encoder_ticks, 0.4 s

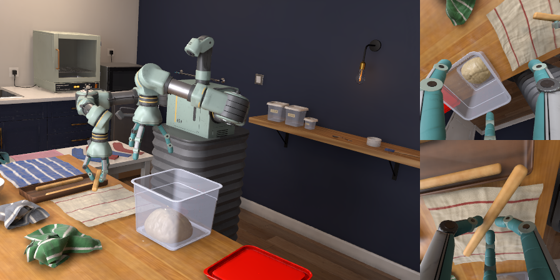R joints 85 22 -91 98 -129 107 79, 489 -62 980, 0 0 -100, -80 60 0, 24, tips 0 -23 146, 16 10 145, -15 10 146. L joints 106 43 -86 98 -122 129 -79, 495 234 1173, 0 0 -100, 0 -100 0, 142, tips 0 82 147, 71 -41 147, -71 -41 147. Torso joints 436. Base. Camera 1334 1316 1579, -70 -67 -25, -70 71 9
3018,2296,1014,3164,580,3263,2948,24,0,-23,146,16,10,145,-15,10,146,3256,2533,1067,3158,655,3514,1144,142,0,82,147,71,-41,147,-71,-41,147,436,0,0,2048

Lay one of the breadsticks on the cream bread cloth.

3022,2241,989,3180,590,3240,2848,9,0,-18,144,14,6,144,-12,6,144,3256,2534,1067,3158,655,3514,1144,142,0,82,147,71,-41,147,-71,-41,147,436,0,0,2048
